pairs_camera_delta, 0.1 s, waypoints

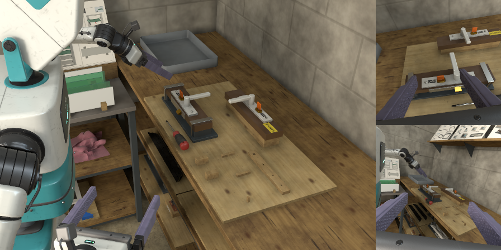R -132 151 891, 24 -48 84, 97 9 -22, 128. L -88 -201 1578, 71 36 60, 38 52 -77, 90. Base. Camera 933, 0 -83 -56

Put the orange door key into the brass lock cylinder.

R: position x=+1 y=+0 z=+1 rotation rx=+0.0 ry=+0.1 rz=+0.1 | L: position x=-3 y=-1 z=-2 rotation rx=+0.0 ry=+0.2 rz=+0.3 | base forward=+0 left=+0 turn_left=+0.0
